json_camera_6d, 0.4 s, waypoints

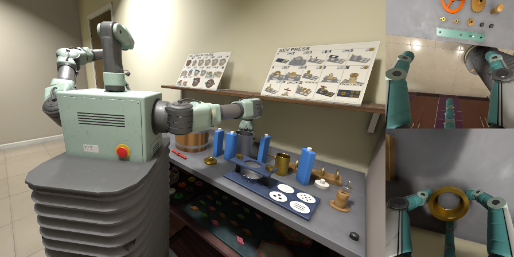R 332 90 1131, -5 96 28, -64 -25 73, 71, tips 0 -46 146, 36 21 146, -36 21 146. L -489 -237 1141, -4 96 28, 99 7 -10, 142, tips 0 82 147, 71 -41 147, -71 -41 147. Base. Camera 1213, 4 -96 -28
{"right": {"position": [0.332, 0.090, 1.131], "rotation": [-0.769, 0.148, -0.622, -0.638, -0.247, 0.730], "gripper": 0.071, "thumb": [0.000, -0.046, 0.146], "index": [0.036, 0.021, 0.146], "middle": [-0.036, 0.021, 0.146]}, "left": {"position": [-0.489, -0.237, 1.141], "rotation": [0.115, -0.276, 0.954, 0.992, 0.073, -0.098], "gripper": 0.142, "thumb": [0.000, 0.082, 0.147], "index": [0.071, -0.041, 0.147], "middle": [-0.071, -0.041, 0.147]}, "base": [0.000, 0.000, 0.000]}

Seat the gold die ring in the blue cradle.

{"right": {"position": [0.342, 0.075, 1.156], "rotation": [-0.757, 0.375, -0.535, -0.651, -0.362, 0.668], "gripper": 0.056, "thumb": [0.000, -0.034, 0.144], "index": [0.021, 0.012, 0.142], "middle": [-0.021, 0.011, 0.142]}, "left": {"position": [-0.489, -0.237, 1.141], "rotation": [0.115, -0.276, 0.954, 0.992, 0.073, -0.098], "gripper": 0.142, "thumb": [0.000, 0.082, 0.147], "index": [0.071, -0.041, 0.147], "middle": [-0.071, -0.041, 0.147]}, "base": [0.000, 0.000, 0.000]}
